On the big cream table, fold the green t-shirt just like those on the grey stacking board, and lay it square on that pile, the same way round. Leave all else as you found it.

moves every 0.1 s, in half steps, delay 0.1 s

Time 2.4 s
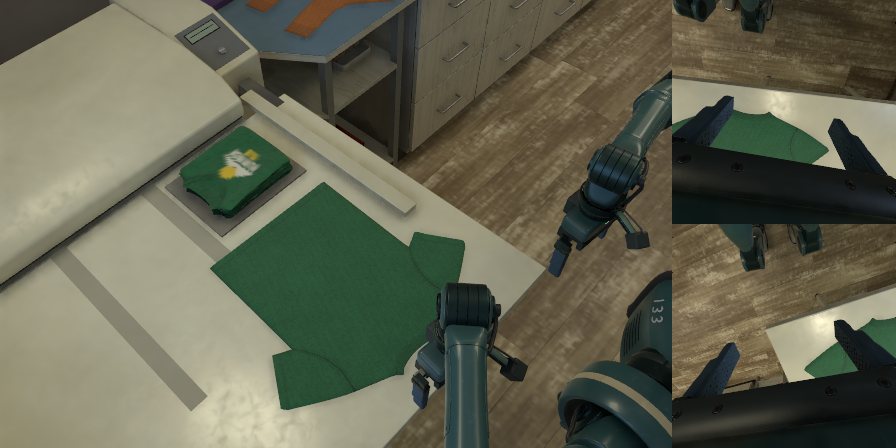C554 R595737400500600500422500437110e642700456 L532737345500600501422501437110e529692270

hold
B500499501
B501497504
B503493509
B504489514
B505486518
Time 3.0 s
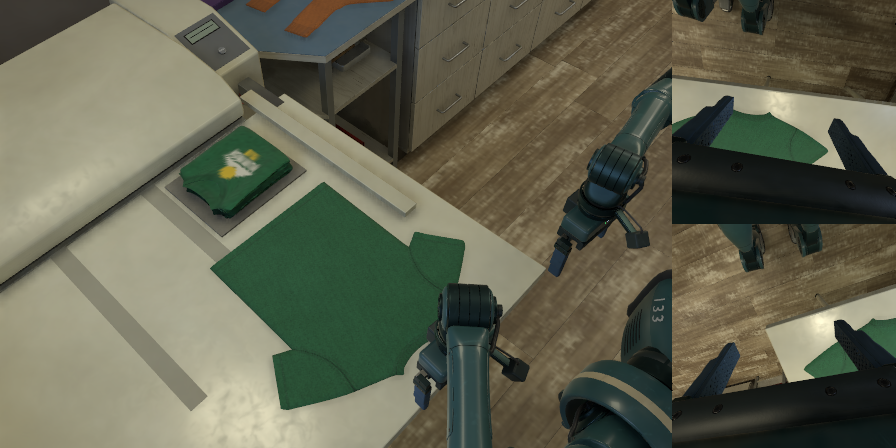C554 R595737401500600500423500436110e641700459 L533737345500600501424501436110e532692270

B506483521
B507480525
B508477529
B509475532
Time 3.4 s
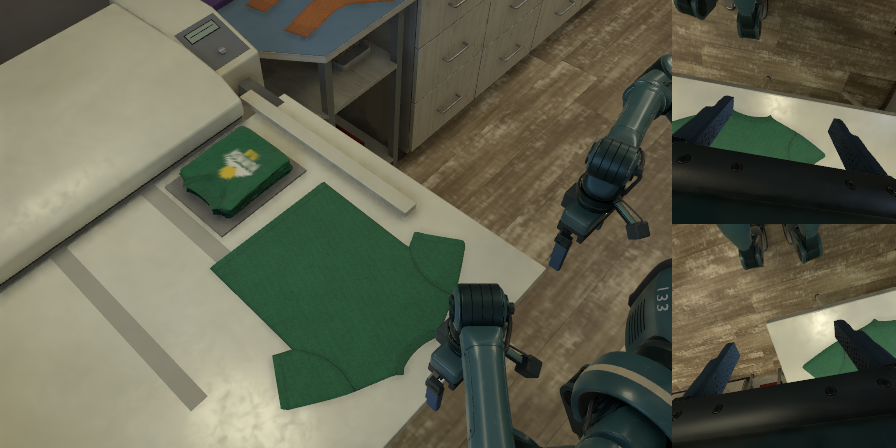C554 R595737405500600500428500430110e637700467 L538737345500600501428501430110e543692270

B511473535
B512470539
B512468541
B513467543
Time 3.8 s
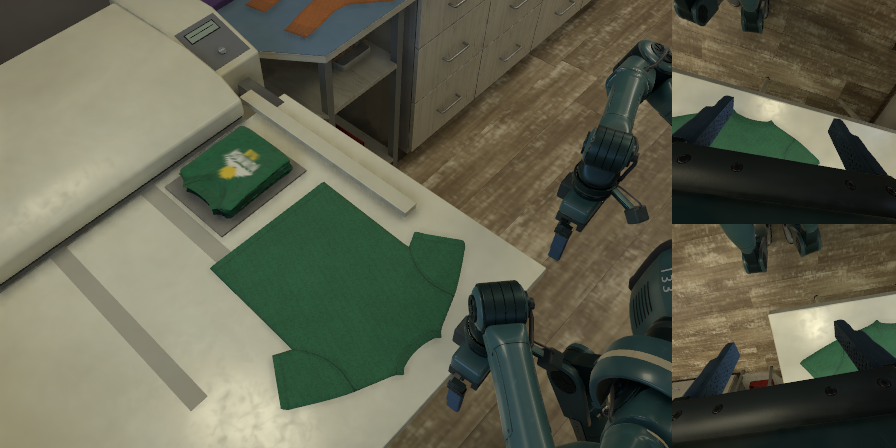C554 R595737412500600500436500423110e629700478 L545737345500600501437501423110e559692272

B513466545
B514464546
B514463547
B515463548
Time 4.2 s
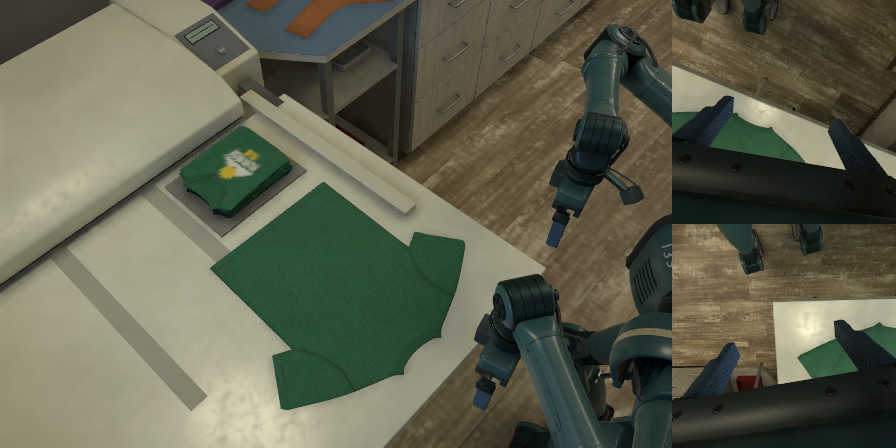C554 R593737420500600500448500415110e618700491 L553737347500600501448501415110e578692277

B515463549
B515463548
B514463548
B514463547
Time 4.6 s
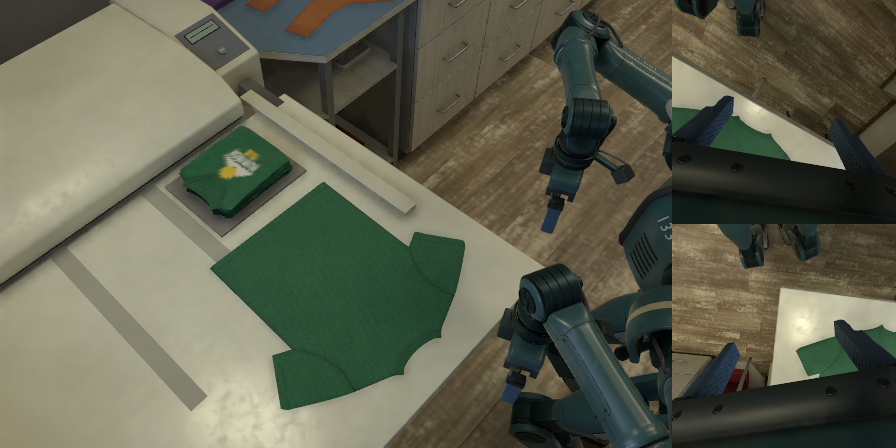C554 R590737428500600500461500408110e604700502 L562737350500600501462501408110e597692284

B513465545
B513466544
B513468542
B512469539
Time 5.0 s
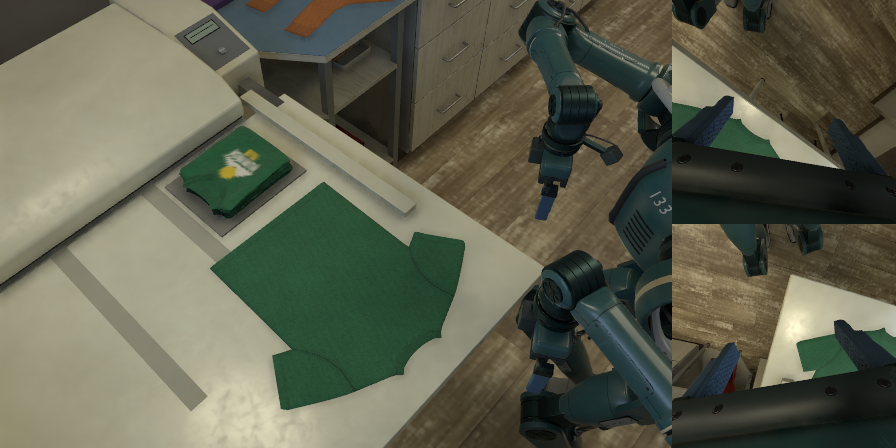C554 R587737436500600500475500403110e590700510 L569737354500600501475501403110e613692294

B510472536
B509474534
B509477530
B508479526
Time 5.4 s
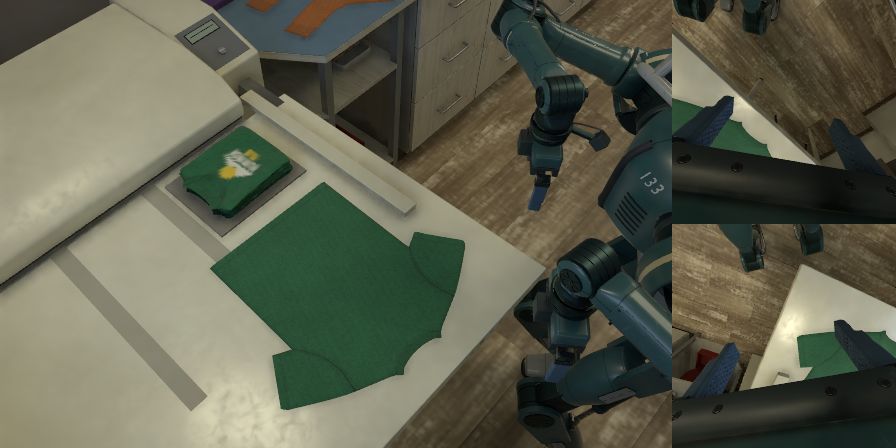C554 R583737441500600500486500401110e579700515 L575737358499600501486501401110e624692302

B507482523
B505485519
B504489515
B503492510
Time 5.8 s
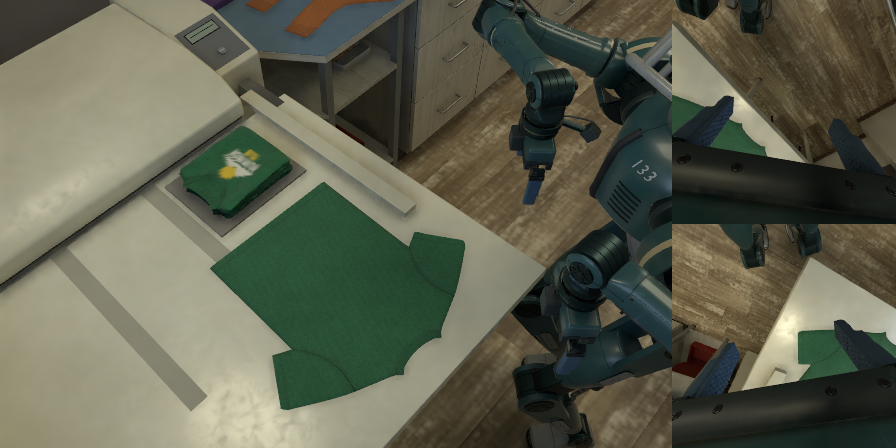C554 R581737444500600500492500400110e572700518 L578737361500600501492501400110e630692308

B502495506
hold
hold
hold
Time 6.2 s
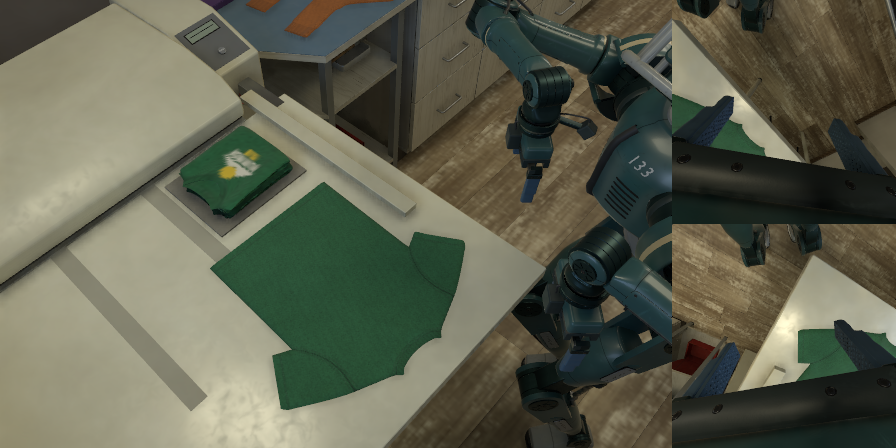C554 R580737445500600500494500400110e571700518 L578737362500600501494501400110e631692309

hold
hold
hold
B501498503
B502494508
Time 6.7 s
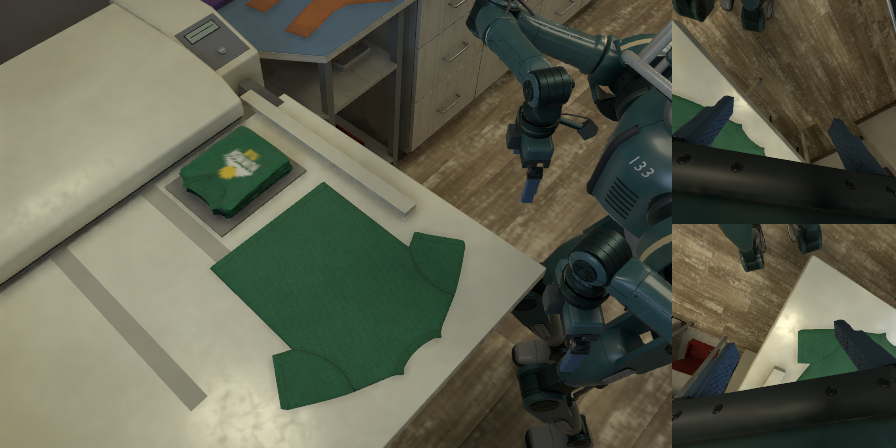C554 R580737445500600500494500400110e570700518 L579737362500600501494501400110e631692309

B504490512
B505487516
B506484521
B508481526
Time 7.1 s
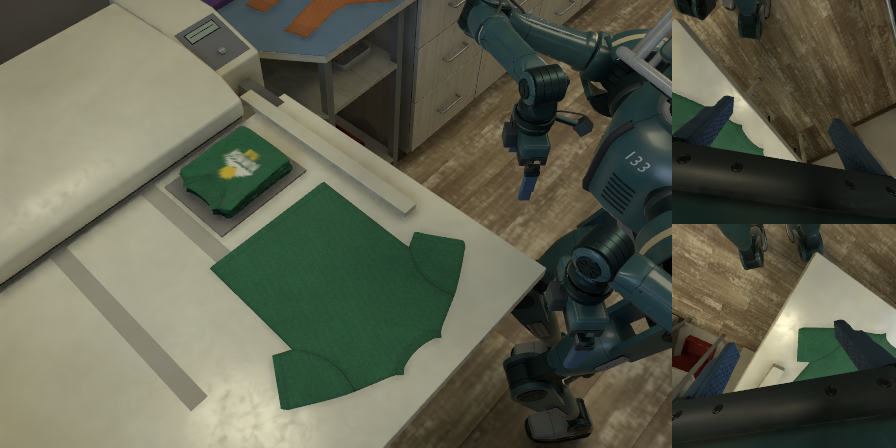C554 R578737447500600500499500400110e565700520 L581737364500600501499501400110e636692314

B510478529
B511476532
B511473536
B512471539
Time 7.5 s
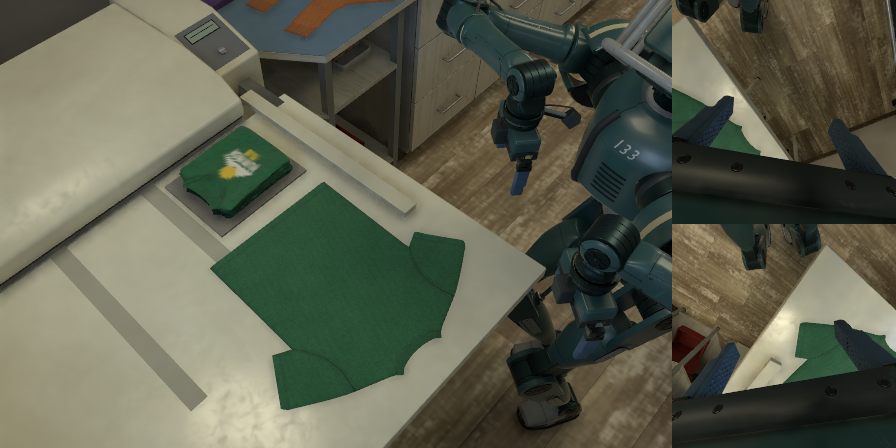C554 R573737451500600500509500400110e553700521 L584737368499600501509501400110e644692324

B513469542
B514467544
B515465546
B516464548
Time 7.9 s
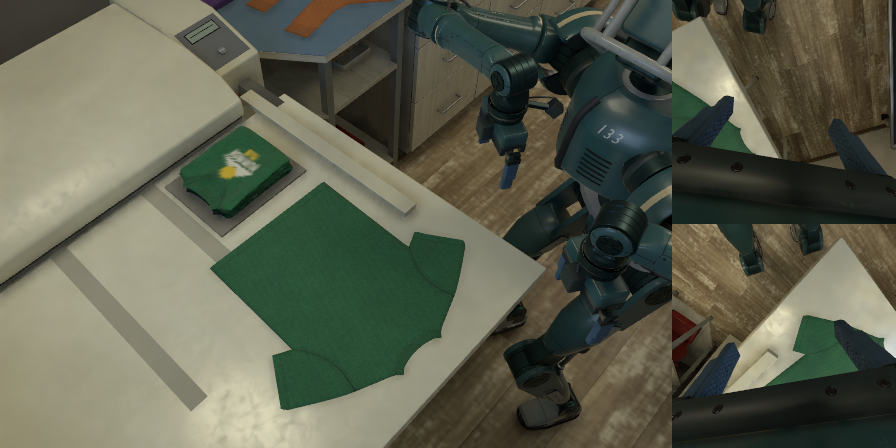C554 R566737455500600500522500403110e536700522 L588737375499600501523501403110e654692339

B516464549
B516463549
B517463550
B517463550
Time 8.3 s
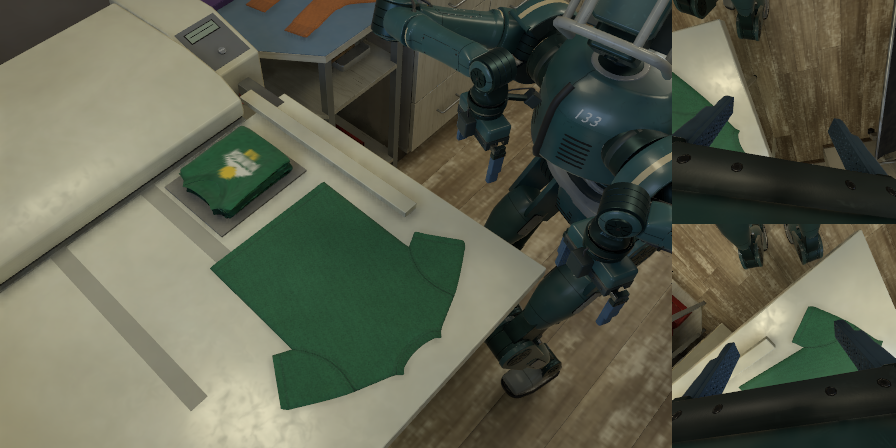C554 R558737458500600500537500407110e518700520 L592737382499600500537501407110e662692357

B516464549
B515464548
B515465547
B515466545
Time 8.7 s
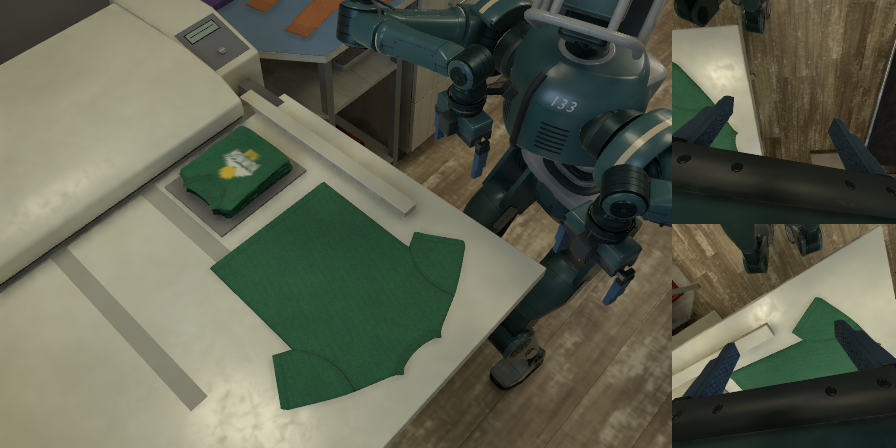C554 R549737460500600500551500414110e500700516 L594737391499600500551501414110e668692376

B514468542
B513470540
B512473537
B511475534
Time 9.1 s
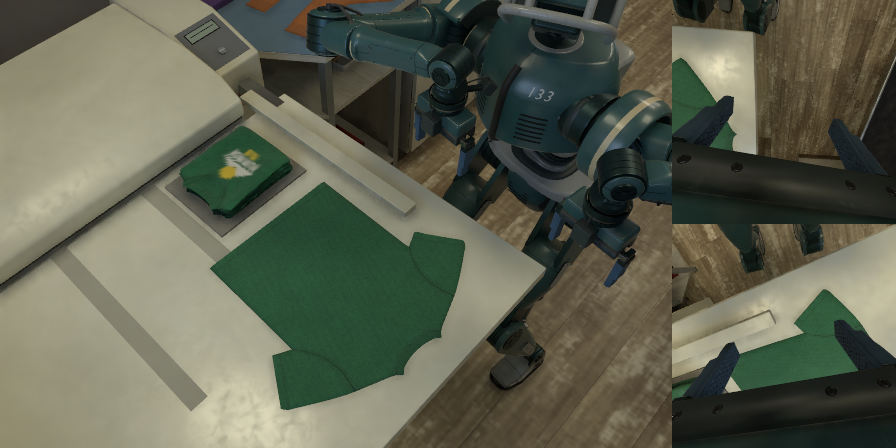C554 R541737461500600500561500421110e486700510 L595737397499600500561501421110e670692392

B509477530
B508480526
B507483522
B505486518
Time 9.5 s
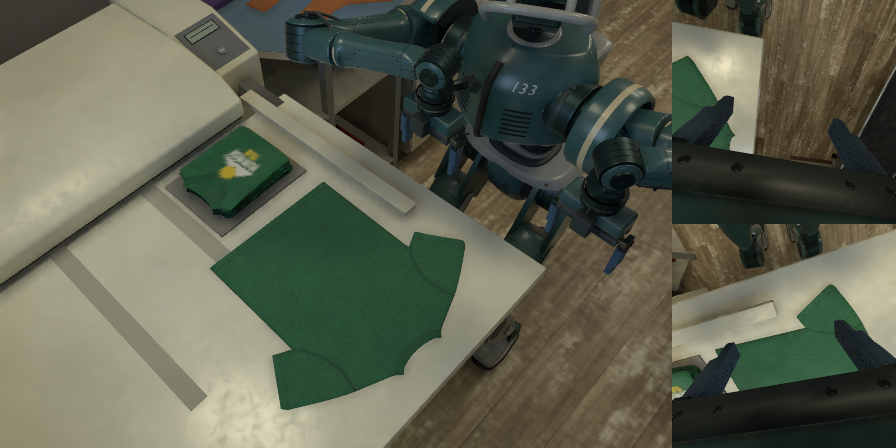C554 R536737461500600500567500426110e477700505 L595736402499600500568501426110e670692403

B504490514
B503494509
B502497505
B506499501
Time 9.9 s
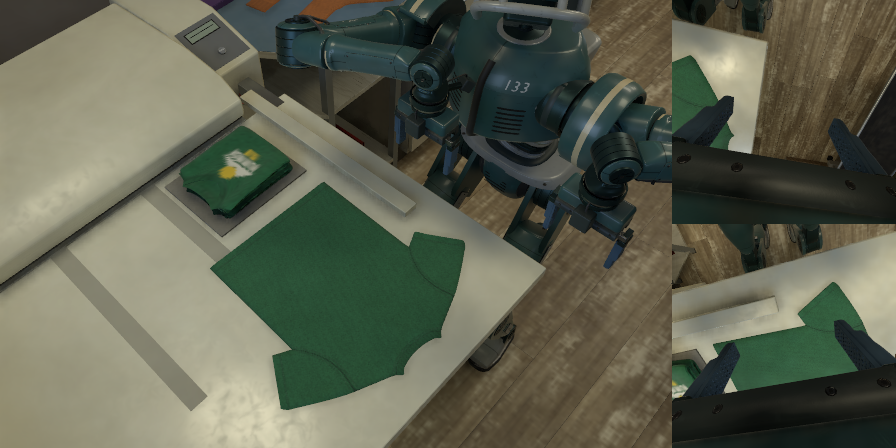C554 R535737461500600500570500428110e474700503 L595737404499600500570501429110e670692407

B517500500
B530500500
B535500500
B529500500
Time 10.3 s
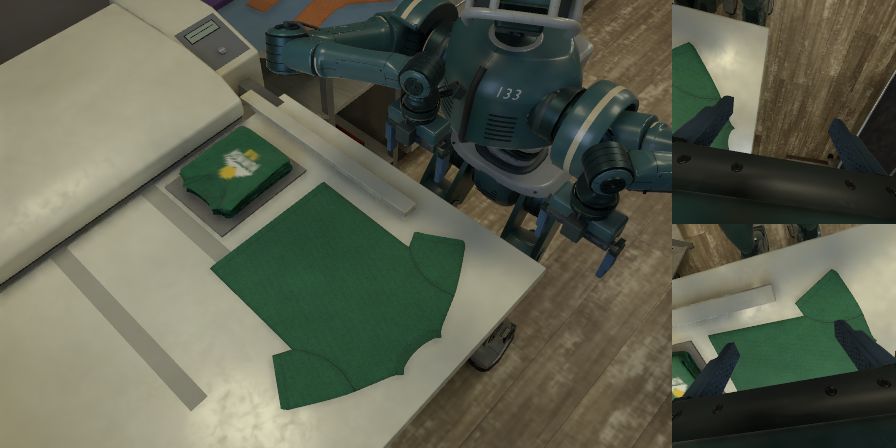C554 R527737453500600500570500428110e467700495 L587737396499600500570501428110e662692400

B513500500
hold
hold
hold
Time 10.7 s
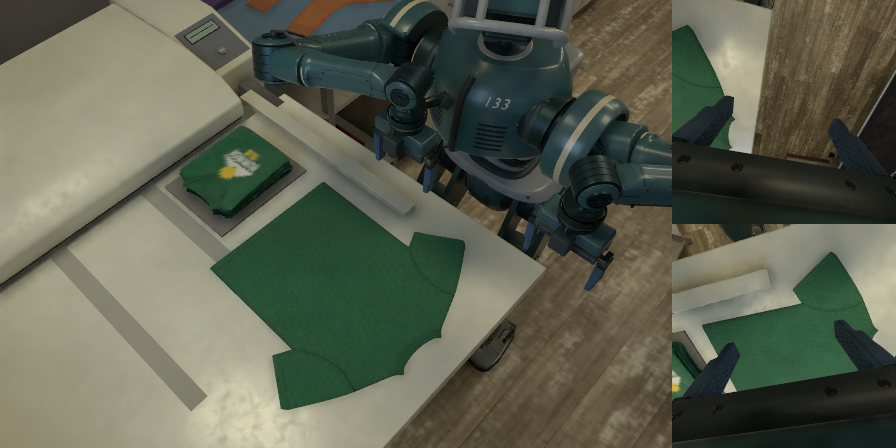C554 R525737451500600500570500428110e464700493 L585736394499600500570501428110e660692397

hold
hold
hold
hold
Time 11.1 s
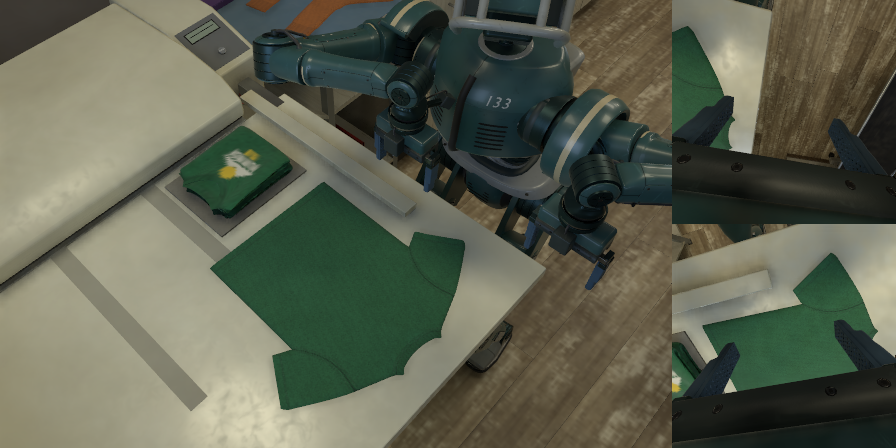C554 R525737451500600500570500428110e464700493 L585737394499600500570501428110e660692397

hold
R483502512e489492525 L486502501
R464504524e479486548 L474502503
R451506531e474498557 L464502504
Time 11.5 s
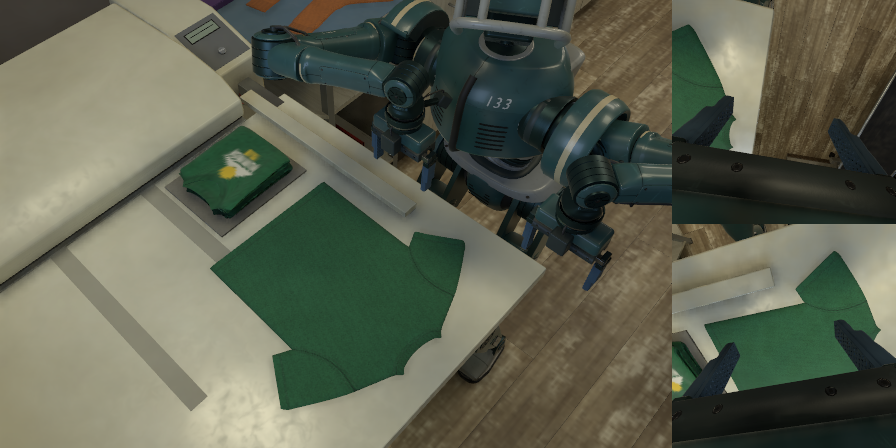C554 R521737453500600500570500428110e462699498 L582737394499600500570501428110e657688397

R447506532e472512559 L460504502
R443508534e472518563 L458504502
R438508539e475516571 L454504503
R432508543e481502586 L450504503
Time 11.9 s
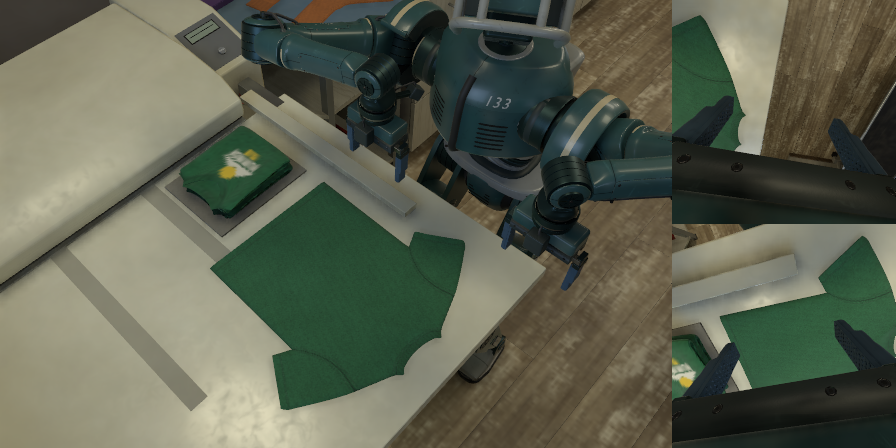C554 R508739461500600499570499428110e456702513 L573738394500600500570500429110e648677397

R428508546e486504592 L448506503
R426508546 L446506504
R422508546502500502500 L444506504500500500500
R421508549 L442506504
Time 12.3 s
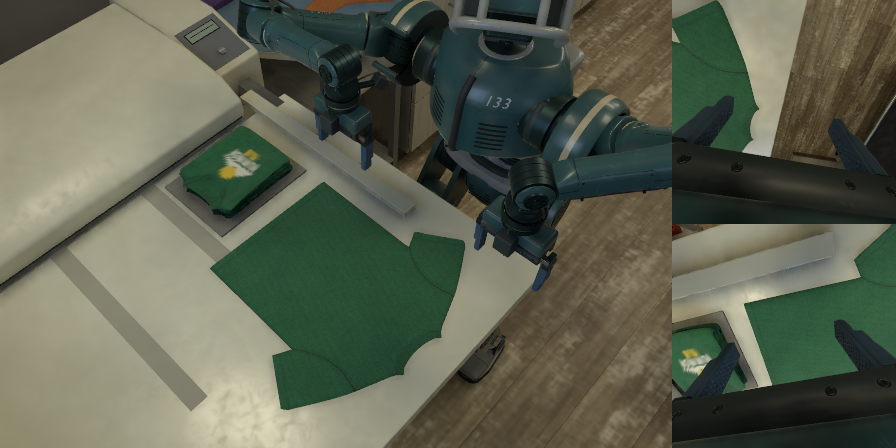C554 R491741471500600499570499428110e453706533 L561739395500600500570500429110e634669396

R423510550 L442506504e442496480
R423510550502500500500 L442506506e444514468
R422508546 L444506504e447518469
R424508546 L446506504e447516475
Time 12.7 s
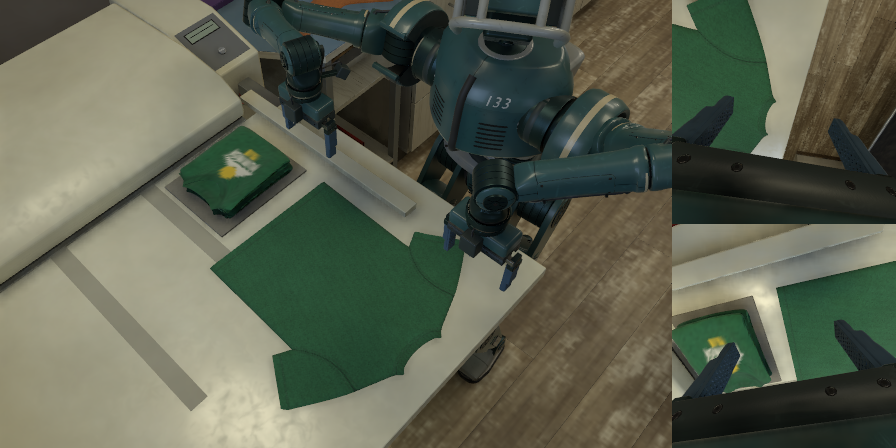C554 R474743481501600500570499429110e455711551 L548740396500600500570500429110e621670391

R428508546 L448504503e448514479
R434508543 L450504503500502500500e450514483
R438508541 L452506505e454518485
R441508536 L456504505e458520484
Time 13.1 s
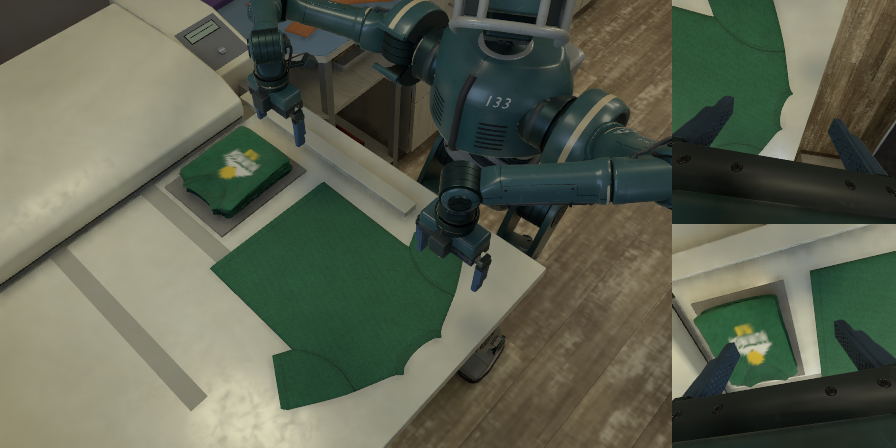C554 R457745492501600499570499429110e458715562 L536741397500600500570499428110e609674387

R445506534 L460502502e464520486
R453506529502500502500 L466504502e468518487
R460504524 L472504503e473512493
R477502514 L484502502e486504499
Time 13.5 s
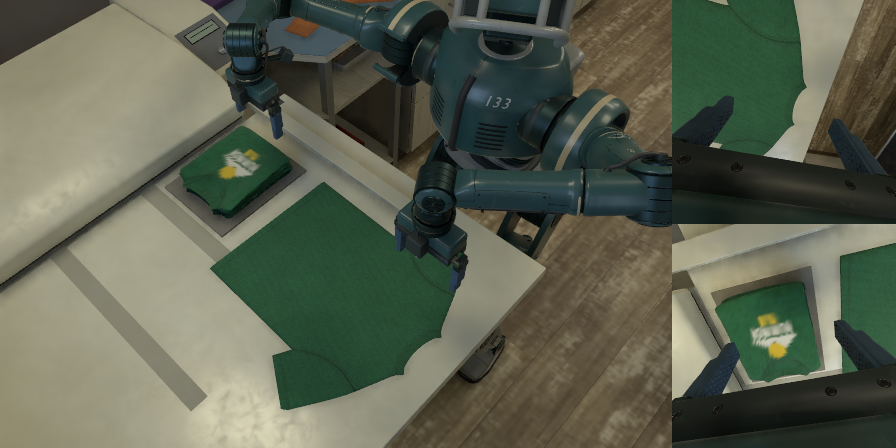C554 R448746497500600500570500429110e461716567 L529742397500600500570499429110e602677385

R495502507500500500500
hold
R500498498
hold
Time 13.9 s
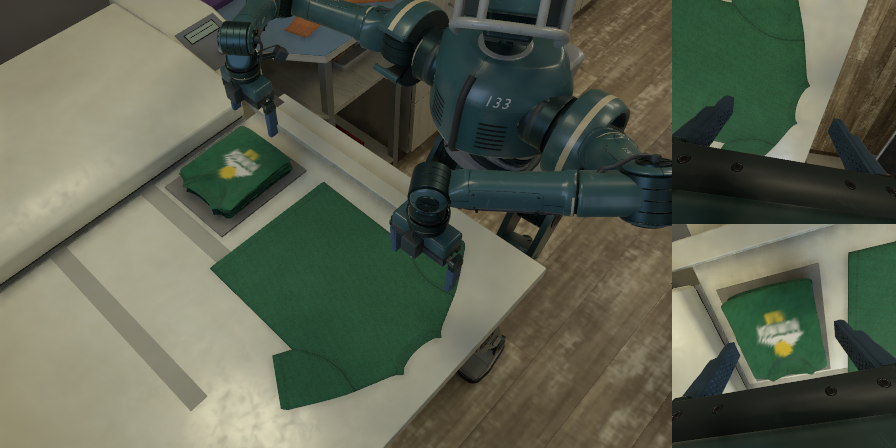C554 R447746498500600500570500429110e461717568 L529742397500600500570500429110e601677385

L500500498500498502500
L503498494502496502500
L507494487502492502500
L510492481502486504500e522492502
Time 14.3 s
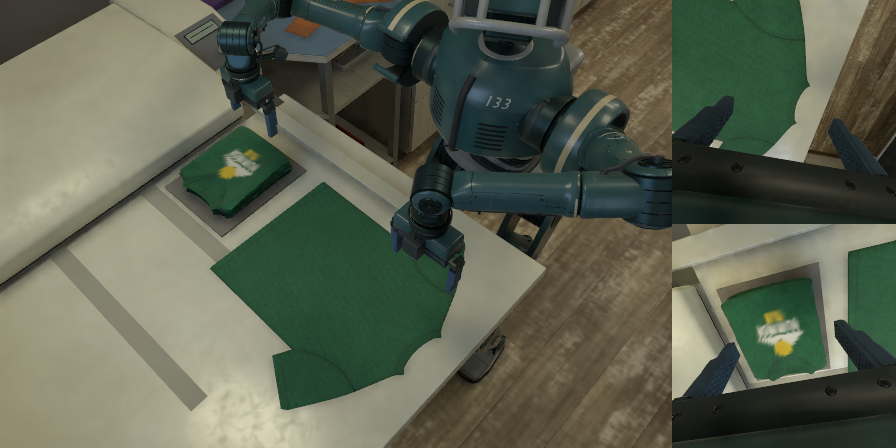C554 R447746498500600500570500429110e461716568 L529741396499600501572501431110e603678385

L514490476505480506500e531490505
L517486470507474507500e539494504
L522484463507470509500e547496503
L526482461509466511500e555498502
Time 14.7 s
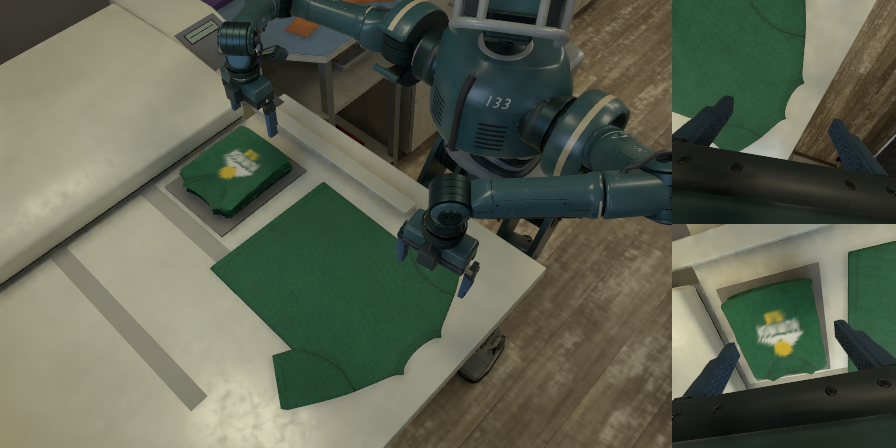C554 R447746498500600500570500429110e461716568 L533738389493600505584509446110e611676385

L528480459512464515500e559502504
L531480454514460517500e565506507
L533480454518456518500e569510509
L535478454522452520500e573516508
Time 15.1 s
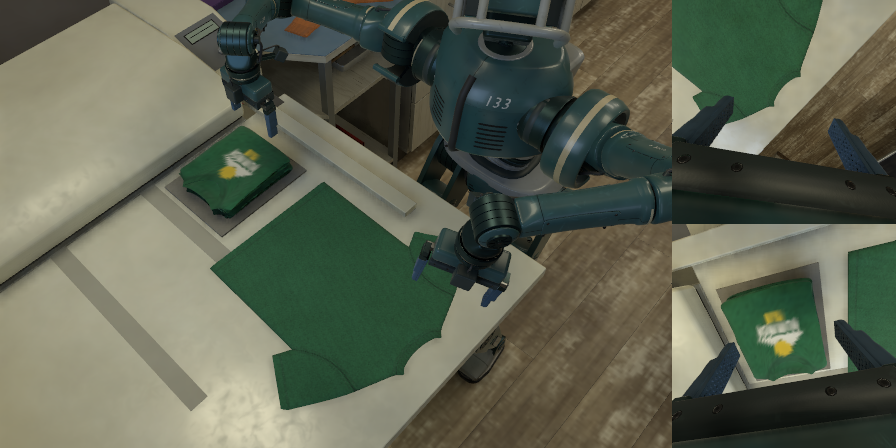C554 R447746498500600500570500429110e461717568 L540734380478597512594525476110e626677387

L537478454525450524500e577524510
L537482454529450527500e580532512
L536484458533450529500e576542512
L532486460539450530500e573554510
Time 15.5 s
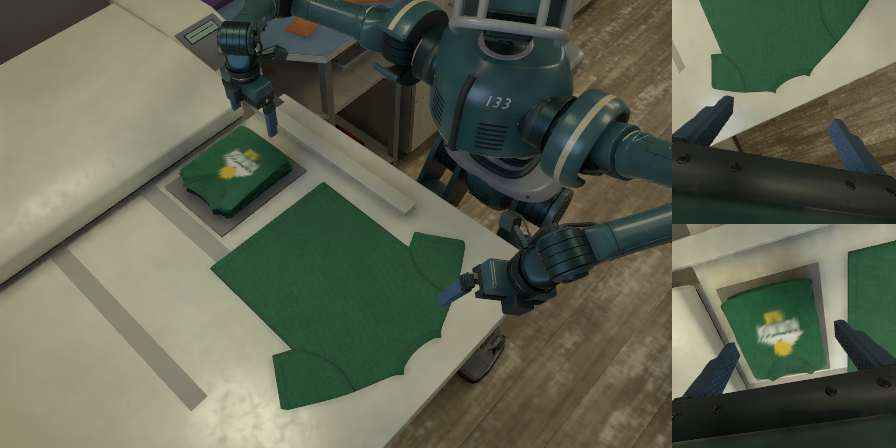C554 R447746498500600500570500429110e461716568 L549730370452586519588544520110e643685389

L528490463544450534500e567564509
L523496465548452535500e561572510
L513498470554458537500e551584505
L501500474558462538500e536588500
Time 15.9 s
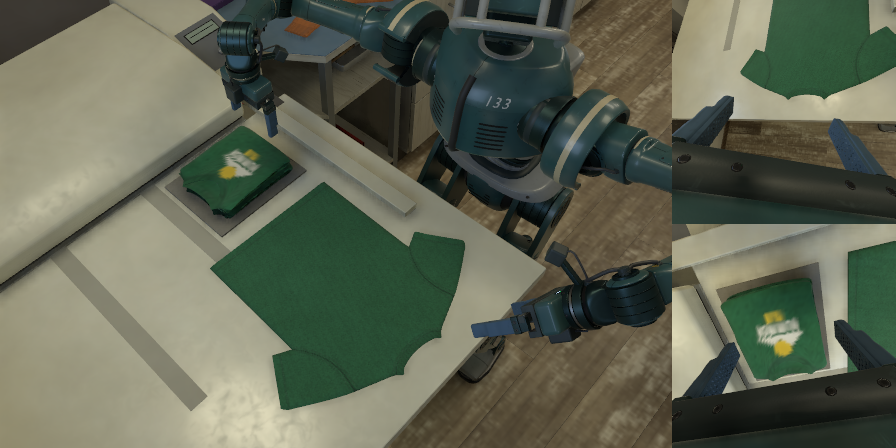C554 R447746498500600500570500429110e461716568 L553729363424560525559547565110e657701391

L488504477564466538500e524594497
L474502483570470537500e509602491
L460496482574474538500e493604487
L444486480581480540500e472608483
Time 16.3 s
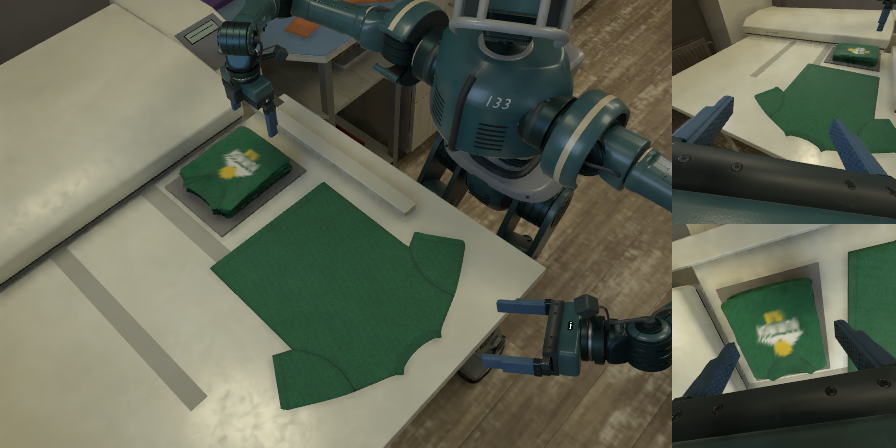C554 R447746498500600500570500429110e461717568 L547729359406520527530516594110e659723389

L429478473589484539500e451604477
L420470464597486538500e435592475
L413464455604490535500e423578474
L406466446610496531500e409566473
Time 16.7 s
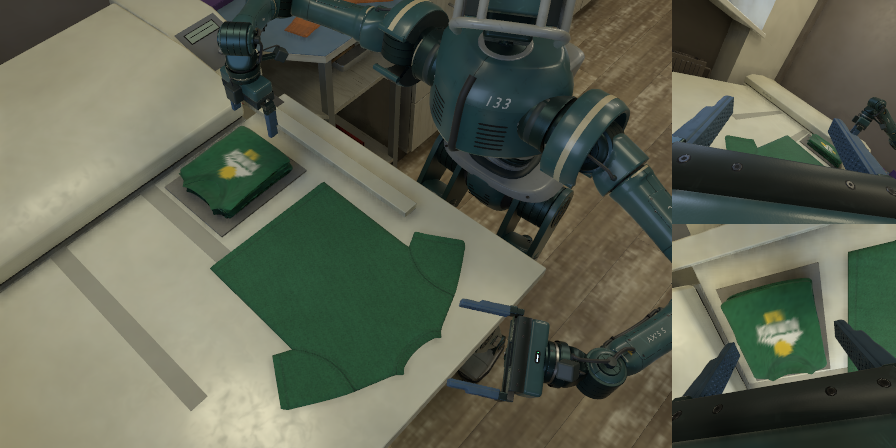C554 R447746498500600500570500429110e461716568 L529722352404475515526453585110e645744384

L396472445615502526500e397556477
L384480452617508522500e389542479
L373488463618516516500e382528482
L365496478620522510500e378514487
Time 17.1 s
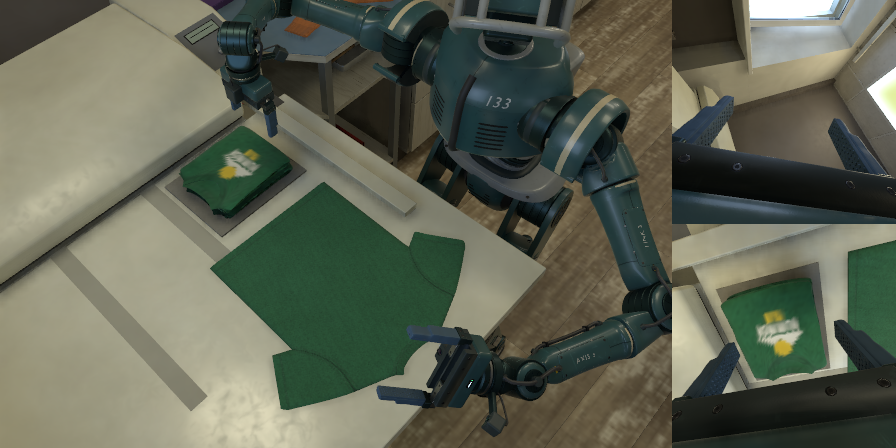C554 R447746498500600500570500429110e461716568 L503717342410458491541410516110e620753379

L357504497621524503500e379500495
L351514518622526497500
L352528542621528487500
L358546563616528476500
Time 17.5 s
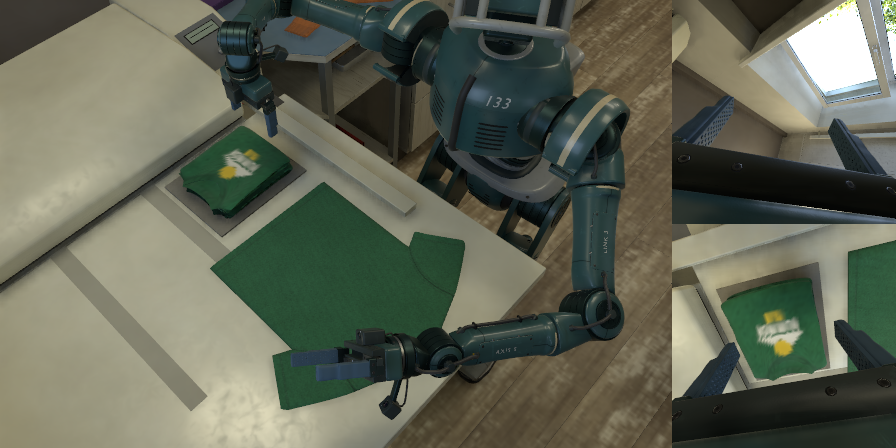C554 R447746498500600500570500429110e461716568 L469720348405476479532436430110e593750378

L378562579605522465500
L404574582590514454500e416458519
L435584575575506448500e435454517
L464588560559498446500e451448513
